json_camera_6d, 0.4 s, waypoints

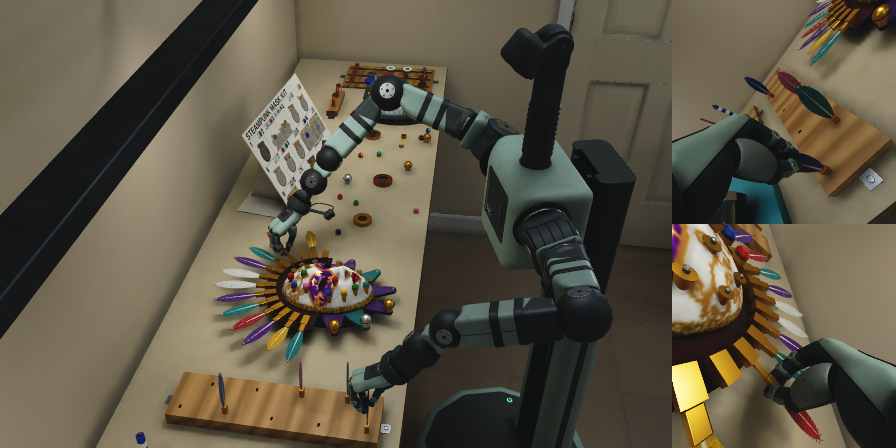R -140 68 1923, -5 82 57, -83 28 -47, 4, tips 13 28 105, 19 46 105, 8 45 105, -8 37 47. L 61 349 1430, 1 81 59, 99 10 -14, 0, tips 13 -31 105, 18 -44 106, 3 -44 105, -10 -41 102. Base. Camera 1249, -1 -81 -59
{"right": {"position": [-0.140, 0.068, 1.923], "rotation": [0.549, 0.496, -0.672, -0.834, 0.280, -0.475], "gripper": 0.004, "thumb": [0.013, 0.028, 0.105], "index": [0.019, 0.046, 0.105], "middle": [0.008, 0.045, 0.105], "ring": [-0.008, 0.037, 0.047]}, "left": {"position": [0.061, 0.349, 1.430], "rotation": [0.170, -0.583, 0.794, 0.985, 0.096, -0.140], "gripper": 0.000, "thumb": [0.013, -0.031, 0.105], "index": [0.018, -0.044, 0.106], "middle": [0.003, -0.044, 0.105], "ring": [-0.010, -0.041, 0.102]}, "base": [0.000, 0.000, 0.000]}

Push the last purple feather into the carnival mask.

{"right": {"position": [-0.143, 0.066, 1.927], "rotation": [0.550, 0.495, -0.673, -0.834, 0.274, -0.480], "gripper": 0.000, "thumb": [0.014, 0.044, 0.099], "index": [0.018, 0.041, 0.103], "middle": [0.005, 0.035, 0.099], "ring": [-0.008, 0.037, 0.047]}, "left": {"position": [0.062, 0.349, 1.430], "rotation": [0.170, -0.584, 0.794, 0.985, 0.096, -0.140], "gripper": 0.000, "thumb": [0.015, -0.045, 0.100], "index": [0.017, -0.038, 0.102], "middle": [0.004, -0.040, 0.103], "ring": [-0.010, -0.039, 0.102]}, "base": [0.000, 0.000, 0.000]}
